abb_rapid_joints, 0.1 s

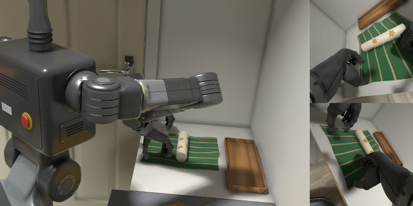R joints 87 20 -126 114 -142 82 -47, 402 -95 26, 0 0 -100, 93 -37 0, 55, tips 15 12 125, 21 82 125, 4 82 125, -13 83 122, -28 84 109. L joints 43 11 -44 79 35 -67 -1, 544 3 48, 0 0 -100, -75 66 0, 55, tips 15 -12 124, 21 -82 126, 4 -82 125, -12 -83 122, -28 -85 109. Torso joints 321. Base. Camera -547 -852 818, 70 57 -43, 65 -76 5
T_ROB_R: MoveAbsJ [87.1,20.4,-125.9,113.9,-142.0,81.8,-46.6], vmax, fine, tool0;
T_ROB_R: g_MoveTo 55.4;
T_ROB_R: Set_thumb [15.1,11.6,124.5];
T_ROB_R: Set_index [20.9,81.9,124.9];
T_ROB_R: Set_middle [3.7,82.1,125.1];
T_ROB_R: Set_ring [-12.6,82.7,121.8];
T_ROB_R: Set_little [-27.8,84.5,109.3];
T_ROB_L: MoveAbsJ [42.6,10.6,-43.8,79.5,35.3,-66.8,-0.5], vmax, fine, tool0;
T_ROB_L: g_MoveTo 55.4;
T_ROB_L: Set_thumb [15.3,-11.8,124.3];
T_ROB_L: Set_index [20.8,-82.1,125.7];
T_ROB_L: Set_middle [4.1,-82.2,124.8];
T_ROB_L: Set_ring [-12.4,-82.8,121.6];
T_ROB_L: Set_little [-27.7,-84.6,108.9];
Set_torso [321.1];
Set_base [0.0,0.0,0.0];

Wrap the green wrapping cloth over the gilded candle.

T_ROB_R: MoveAbsJ [85.7,20.1,-126.5,112.7,-143.3,81.2,-46.1], vmax, fine, tool0;
T_ROB_R: g_MoveTo 55.6;
T_ROB_R: Set_thumb [14.7,10.8,123.7];
T_ROB_R: Set_index [20.9,81.7,124.9];
T_ROB_R: Set_middle [3.7,82.2,125.1];
T_ROB_R: Set_ring [-12.6,82.9,121.8];
T_ROB_R: Set_little [-27.8,84.6,109.3];
T_ROB_L: MoveAbsJ [41.2,9.4,-44.5,75.4,34.3,-62.2,-2.0], vmax, fine, tool0;
T_ROB_L: g_MoveTo 55.8;
T_ROB_L: Set_thumb [15.3,-11.1,124.5];
T_ROB_L: Set_index [20.7,-81.9,125.7];
T_ROB_L: Set_middle [4.1,-82.6,125.3];
T_ROB_L: Set_ring [-12.4,-82.7,121.6];
T_ROB_L: Set_little [-27.6,-84.5,108.9];
Set_base [-0.2,0.0,0.0];
